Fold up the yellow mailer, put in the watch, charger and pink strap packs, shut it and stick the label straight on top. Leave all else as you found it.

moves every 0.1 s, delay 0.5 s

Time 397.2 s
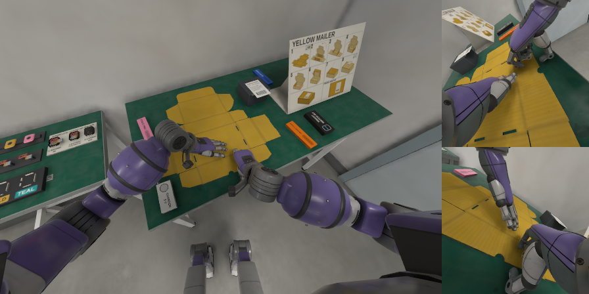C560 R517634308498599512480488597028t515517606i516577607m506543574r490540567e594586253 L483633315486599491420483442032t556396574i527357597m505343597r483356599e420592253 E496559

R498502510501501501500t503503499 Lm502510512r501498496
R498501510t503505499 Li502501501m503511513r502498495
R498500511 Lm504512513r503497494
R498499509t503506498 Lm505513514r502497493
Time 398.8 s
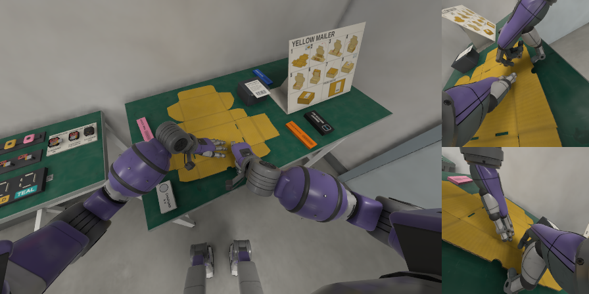C560 R514628314495598520479479596028t518517607i516577607m506543574r490540567e593586255 L483634315485598491422483440033t556396574i526355596m497342595r482353595e421593253 E496559

R508520480496501499500t499497501 L472485526i499499499m507520515r500501501
R507521482495500499500t499495502e507498491 L461491535i498498498m502513509
R505521488496500499500t499495502e505498494 L459497536m498500500
R503514495 L468507527m494486490
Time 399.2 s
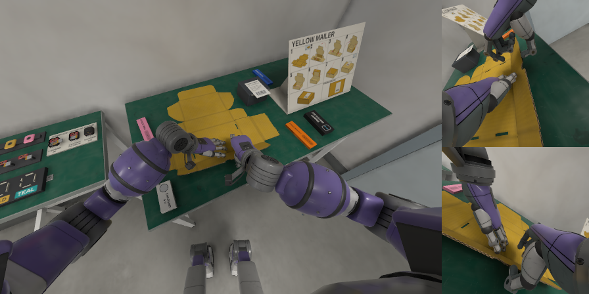C560 R514623315495597523480476595022t518523604i516577607m506543574r490540567e593585255 L484630314484598489422480441027t556396574i528358598m508350606r483354597e422592254 E496559

R501506498499500500500 L481516515m492483487
L491522505
L495525501m493493493
L498522499i500500501m491494494
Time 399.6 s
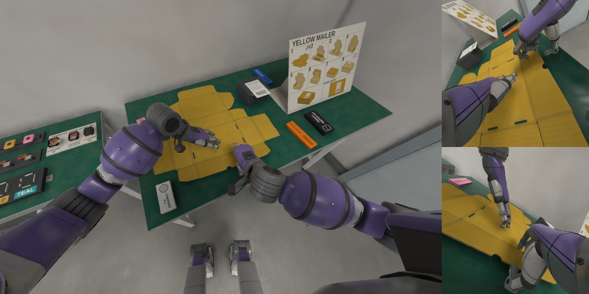C560 R516630309496598518480481596025t517520605i516577607m506543574r490540567e596585251 L472626325481597486421476443018t556396574i527357597m515369620r483355597e418586262 E496559

Lm490495496
L500512499i500500501m490498499
Li500499499m489501501
R500500502 Li500501500m489505506
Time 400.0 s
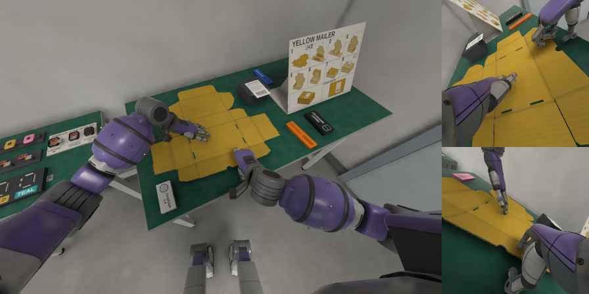C560 R517632308496598517480482596028t516517606i516577607m506543574r490540567e596585251 L465631331483598487420479444028t556396574i527357597m514351605r483355597e417586262 E496559

R497501511500501500500 L500508499496499505500i500502501m489506507
R494502521r500500499 Li501501500m489506507r500502503
R492501527499501500500i500499500 Li501502502m490506508
R492498527498500500500t500502500i500498500 Lm491507509r501503503
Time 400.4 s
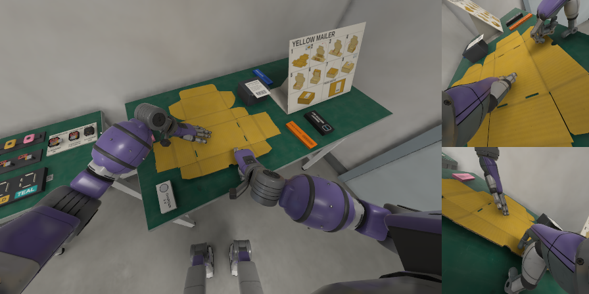C560 R517632308496598517480482596028t516517606i516577607m506543574r490540567e596585251 L465634331485598489420481443034t556396574i527355595m509340592r482354595e416586261 E496559

R493490521497499500500 L499508498m494508510r501503504
R495483514497498499500t501506499i501496499m500500498r500500498 Li501502502m495508510
R495478513t501509498i501492498m500500497r500500497e497494518 Li501502503m495509511
R494478516t501511498i501492498m500500497r500500497 Lm496510512r501501502
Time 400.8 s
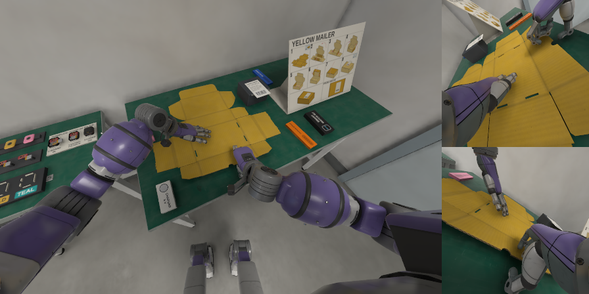C560 R515633313496598517481482597028t516517606i516577607m506543574r490540566e592587254 L465634331484598490420481443033t556396574i527355595m503340593r482354596e416586261 E496559

R491481521t501511497i501494498m501500497r500500497 Lm497510513
R489484526t501508498i500498499m501500497r500500497 Lm497511513r501502503
R489492529t502507498i500499500m500500497r500500497 Lm498512514
R488498531t502504499i500500501m500500497r500501497 Lm498514516r501501501
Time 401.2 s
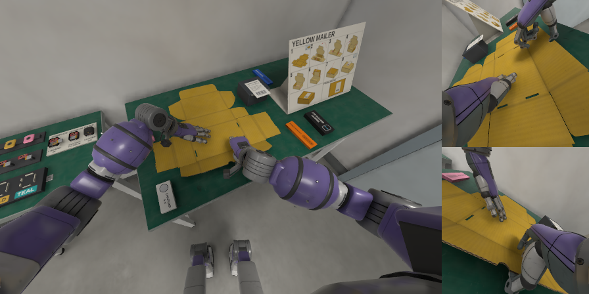C560 R513628320497599513479486597025t516518607i517573607m506543573r490540565e589586261 L465633331484598490420482443033t556396574i527356596m501341594r482355597e416586261 E496559

R489505528t502505499m500500497r500501497 Lm499514516
R490508525m500500497r500501497 Li501502502m499515517r501500500
R493509518t501501499i500502500m500500497e491499509 Lm500516517r501501500
R496506511t501500500i500500501m500501498r500501499 Lm500517518
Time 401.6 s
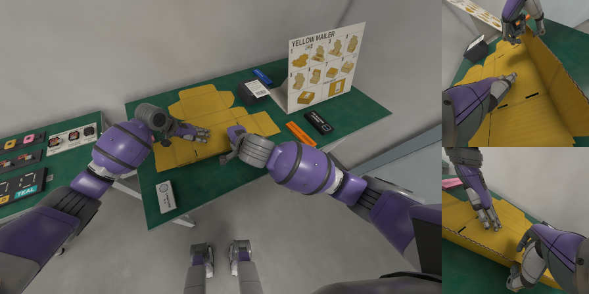C560 R510621328497599513479486597015t515525605i518566604m507543569r490540561e585585269 L465633331485598490420482443032t556396574i527356596m501341595r482355598e416586261 E496559

R500502501t501503500i500498501m500501500r500501501 Lm500518518
R503498492m500500502r500500503 Li500501501m500518518r501502501
R507495483500500500500t501504500m500500503r500499503 Lm500519519r500503502
R509494477t501503500i500498500m500500503r500499503 Li499500501m500521520
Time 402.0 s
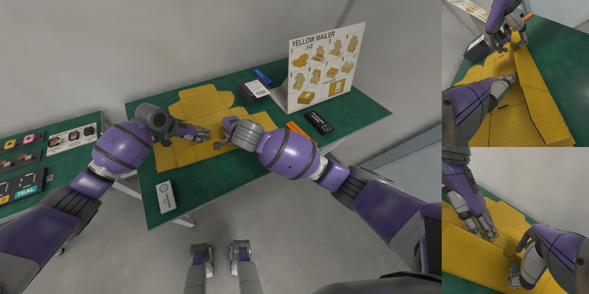C560 R506623339497599513479486597013t516527605i518567605m506544566r490541557e579585273 L465633332485598490420482443032t556396574i527357597m502342596r482355598e416586261 E496559

R509497475500500500500m500500502 Lm500522520r500501501
R508501476501500500500t500502500 L497509496i499500500m501523521r500499500
R507504479502500500500t500503500i500498500 L498500501i499502503
R506505483502499501500t500503500i500497500 L497489507494502506500r500500501
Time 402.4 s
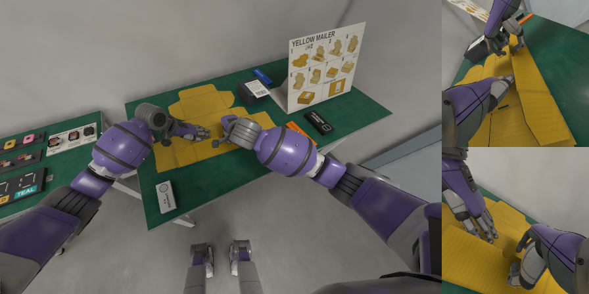C560 R506623337497599514479486597011t517529605i518565606m506544566r490542558e581584272 L465633332485598490420482443031t555396574i528358598m503343597r483357598e416586260 E496559

R503504489502498501500t501504499i501496499m500500501r500500499 L489483519494505504500i500499498m501522519r500499499
R501503495501497500500t501504499i501496499m500500501 L479484530493508502500
R500503499t501505499i501496499m499500500 L470489537493509500500m499512508
Rt500505498i500496499m500500499 L465495540493511499500m499498499
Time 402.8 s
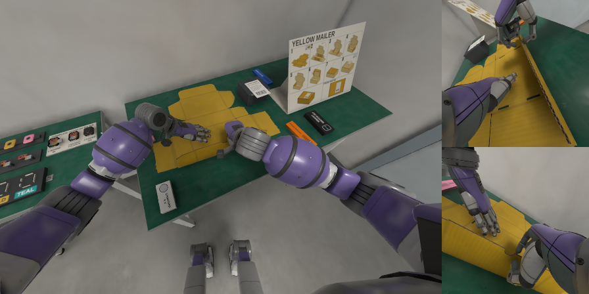C560 R509621328496599515479485597007t517531605i518564606m506544568r490541561e586585266 L466633332485598490420482443030t555396574i527358599m503344599r483357598e417586261 E496559

Rt500506498i500496499r500501499 L470504532495509499500m500488492
R500501500499500500500t501507498i501496499 L479511522497506499500m500485489
R498491504496500499500t501507498i501496499r500501499e498494513 L488518511498503500500m500488491
R496478511492500498500t501508497i501496499m500500499r500500499 L495520505m500491491
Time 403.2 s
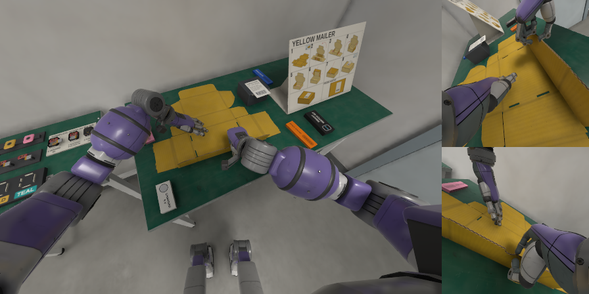C560 R511622324495598517476482595002t518535605i519559606m506544567r490541560e589585263 L460626340482597485416477451019t555396574i526358598m505367619r483356598e419578273 E496559

R493463521487500497500t501508496i501495498r500500498 L498516500500500501500m499493493
R490454529483500496500t501509496i501493498 Lm496495494
R486451539481500495500t501509495i501492496m500501499 Lm495496494
R483454545481500495500t501510495m500501499r500501499 Lm495497495
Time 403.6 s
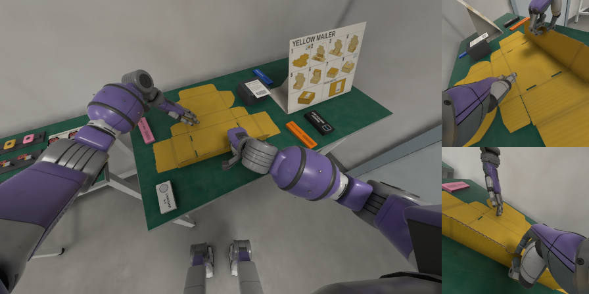C560 R511622324495599516476483596000t518538605i520554605m506544566r490542559e589584264 L449628352482597481410476463025t556396574i526357597m505356611r483356597e425570284 E496559

R481462548482499496500t502511494i501491494m500500499 Lm494498496
R481470546484499496500m500500499 Lm494498496
R485481535488500497500 Lm494498496
R490489522493500499500 Lm494499496
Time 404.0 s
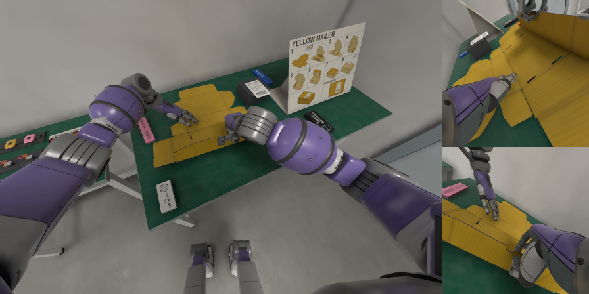C560 R508607332500600498476502597000t518540605i520554606m506544565r490542557e579577283 L448631353485597483409479463029t556396574i526357597m508347603r483356597e425570284 E496559

R498499503500500501500 Lm494499496
R504507486506500502500 Lm494501498
R511517469512500503500e535525477 L501505499m495500497r500501502
R514525458515500504500e545530467 L501503499m496501500r500501502
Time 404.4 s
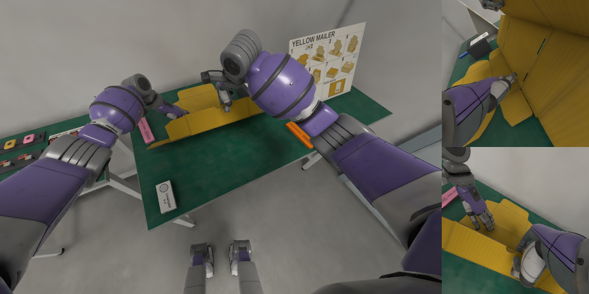C560 R502593349507596473477528593000t516540605i519554607m506545563r490543556e560563299 L448631353485597483409480463030t556396574i526357597m506346602r483356597e425571284 E496559

R515532456516500504500 L500490499m497502502
R513535460515500504500 L498475498499499502500m499502504r499500500
R511535467514500503500 L482473493504496499500m502502505
R509533474512500503500 L463482484509492495500m504502504
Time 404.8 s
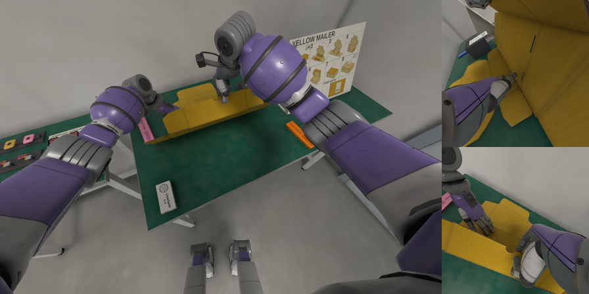C560 R502593348506596474477526594000t516540605i519554607m506545563r490543556e565567296 L448631353484597483409479463031t556396574i526357597m504344597r483355597e425571284 E496559

R507532479511500503500 L448495477512490492500m504502504
R505528484509500502500t503509496i502492496 L444503477514489491500m502501502
R504525489507500502500t501503499i501497499 L445512483516488490500m501500501
R503522492506499502500t499499500i499500500 L446518492518488489500
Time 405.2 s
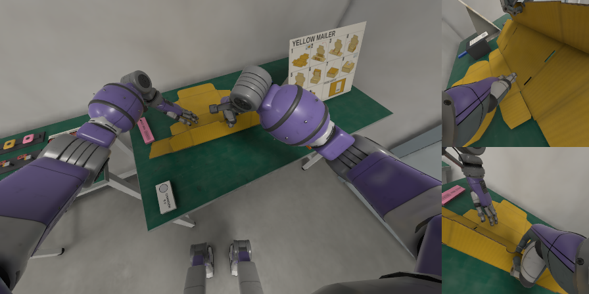C560 R507605332500600496476504597000t516540606i519554606m506545563r490543556e581578279 L448625352483597483410477462030t556396574i526357597m500345598r483356598e421570281 E496559

R502513495504500501500t499498500i498502500 L461526512517490489500
R501506498t499498499 L479532531515492490500
R500502501500500500500t500498499i499503499 L493532538512495492500
R500501502499500500500t500495500i499505500m500500501r500500501 L496527533510496495500
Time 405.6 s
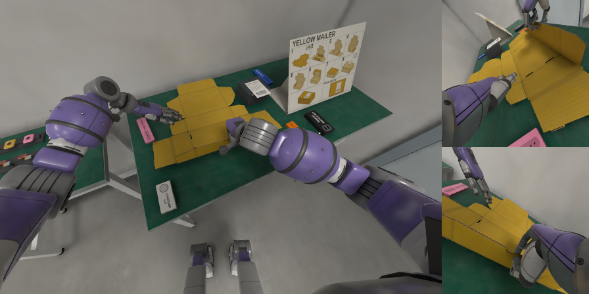C560 R510617325497599511476488596000t518540606i521554606m506545563r490543556e588583267 L428623345495600499415496447029t556396574i526357597m504347602r482355597e404577260 E496559

R497501502494501498500t500489501i498511501m500499505r500498505 L498517522507497497500
R493503502488503497500t500484500i498515501m500500506r500497506 L500510513504498498500
R488503500488502497500t498483502i497518502m500500506r500498507e482500518 L500505506
R486502497491499498500t498485508i497518510m500500506r500499505
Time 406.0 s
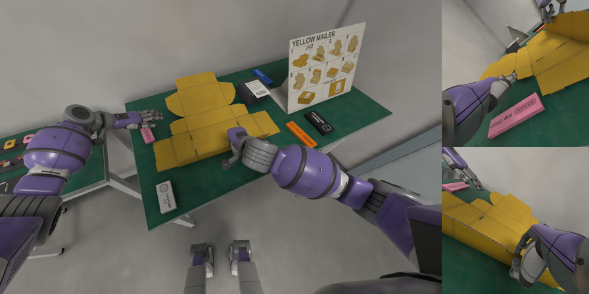C560 R511622324495599516476483596000t516537606i520555607m506545563r490543556e589584264 L415634353510597522424522439029t556396574i526357597m505347602r482355597e409580262 E496559

R486503494494498498500t499488511i498513511m500499505
R487507494495498499500i500508508
R491511497496499499500t499496504r500500501
R496516499t499498502i500501501 L500500500
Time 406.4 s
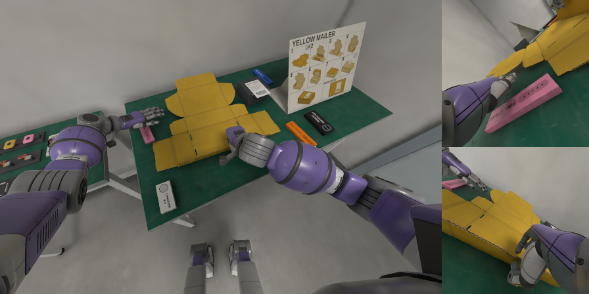C560 R509623324498600506478494597018t516524606i517569607m506545568r490541561e584585269 L414640361514594531428531438029t556396574i526357597m505347602r482355597e414577271 E496559

R498519499t501498501
R500519499t501499500
R501515500
R501513499
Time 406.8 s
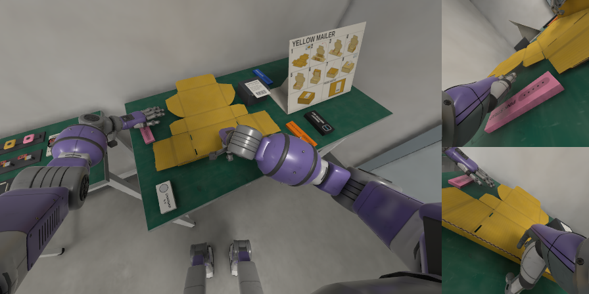C560 R503625322500600497475503597040t515510617i515586619m506544574r490540565e579586271 L414640361513594531428531438029t556396574i527357597m505347602r482355597e414577271 E496559

R501513498
hold
Ri501503502
Ri501504503
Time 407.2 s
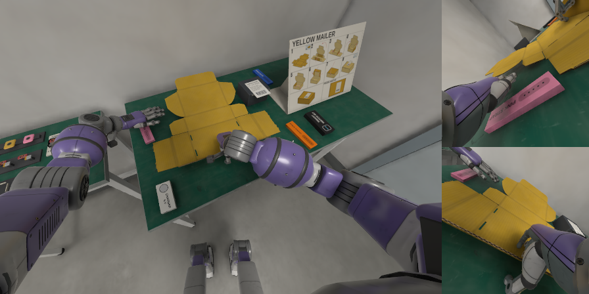C560 R502631322500600497475503597041t515508618i515585618m506544574r490540566e578587269 L414640361513594531427531438029t556396574i527357597m505347602r482355597e414577271 E496559

hold
Ri502505503
Ri502505503
Ri502506503 L499501502
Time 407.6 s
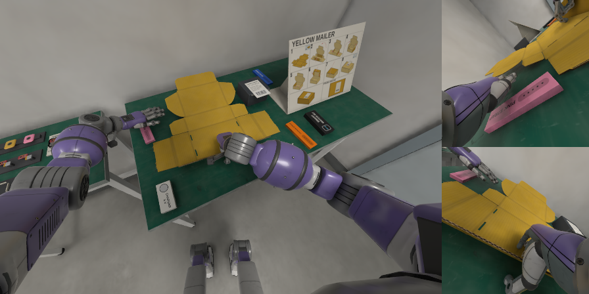C560 R502632323499600499476501597041t515508618i514584617m506544574r490540566e578588269 L414640361513594531428531438029t556396574i527357597m505347602r482355597e414577271 E496559

hold
Ri502507503
hold
Ri502508503
L503501503501500500500
L509504506501499501500
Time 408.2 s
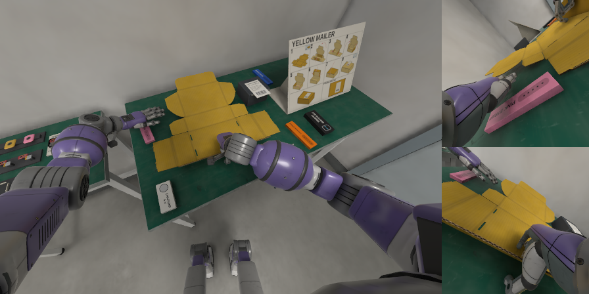C560 R502632323499600499476500597041t515508618i515584618m506544574r490540566e578588269 L414640362513594531428531438029t556396574i527357597m505347602r482355597e414576272 E496559

Ri502509503 L518506510501499501500
L525507515502500502500
Ri502510503 L531505518503501502500
L533502518503502503500
L533493514503505503500
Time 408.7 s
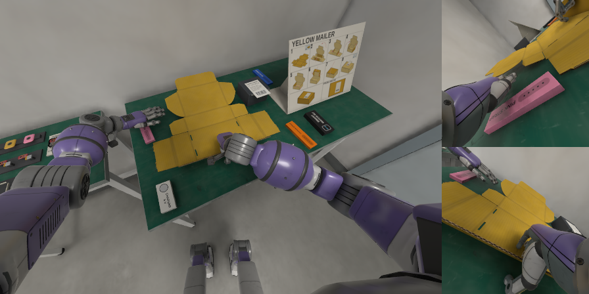C560 R502631323499600500476500597041t515508618i515584618m506544574r490540566e578588269 L416641363513594532428531438029t556396574i526357597m505347602r482355597e415577272 E496559

Ri501511502 L533482508502511502500
Ri501512501 L531476503500517501500i500500501
L526475504496522501500
L523478505493523502500i500499500
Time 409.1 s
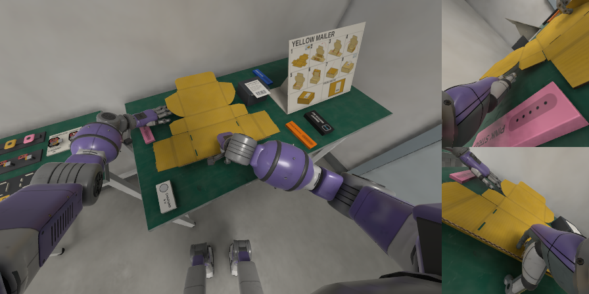C560 R502631323499600500476500597041t515508618i515584619m506544574r490540566e578588269 L427642369510593535426531440029t556396574i526357597m505347603r482355597e421579275 E496559

Ri502512501 L520478500492518503500i501499499
L518478491492511504500i500500499
L517480485492506505500
L518480479491502506500t499498497
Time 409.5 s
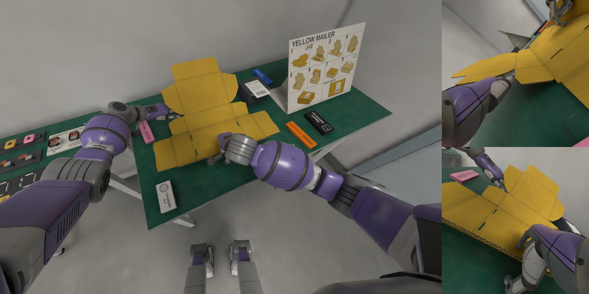C560 R502631322499600500476500597041t515508618i515585619m506544574r490540566e579588269 L440634371515594532414528458029t555396574i526357598m505347602r482355597e424575280 E496559

L519478472489499507500e480516477
Ri503506502 L520480464487496508500
Ri504503503 L519485459487493509500t499497496
Ri503500503 L516493457489490509500t500497496
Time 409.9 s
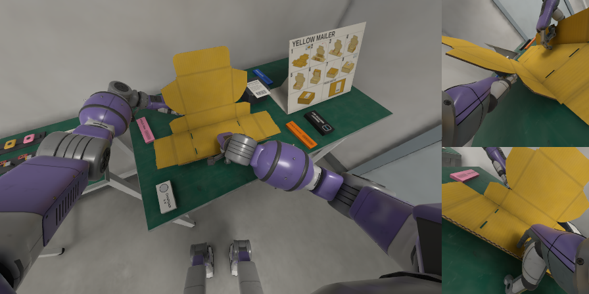C560 R503631323500600500476500597043t515508618i514588618m506544574r490540566e579588269 L447625367515597519406520473031t557398577i527357597m505347602r482355597e425570284 E496559

Ri503497503 L509501456493488508500
Ri502495502 L506506461495489506500t504500498
Ri502494502 L505505471497492504500t502500499
Ri502493502 L501502489498496502500t503501500
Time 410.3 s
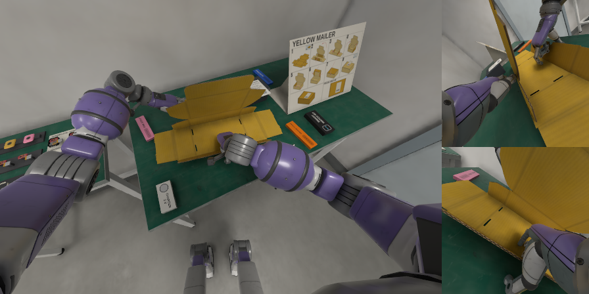C560 R502631322499600500476499597046t515508618i515594618m506544574r490540566e578588269 L453617352503600504406504467028t552395574i527357596m505347602r482355597e417576274 E496559

Ri502492502 L494498509499500500500t503502501
Ri502490501 L489495523500503499500t504502502
Ri502489501 L486493530501504498500t504503502
Ri503488501 L484496529501503498500
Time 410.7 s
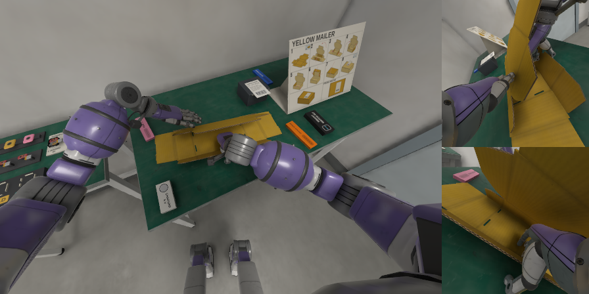C560 R502631323499600501476499597046t515508618i515593619m506544574r490540566e578588269 L456618336493600497412492453027t553394572i527357596m505347602r482355597e410581263 E496559

Rt500500501i503488503 L482500526502501497500t501501502
R502505495t500497505i502490507 L481507518502498497500
R503494495i502489508 L478512512502496497500
R503478498e503490512 L476513505502495498500t500501501
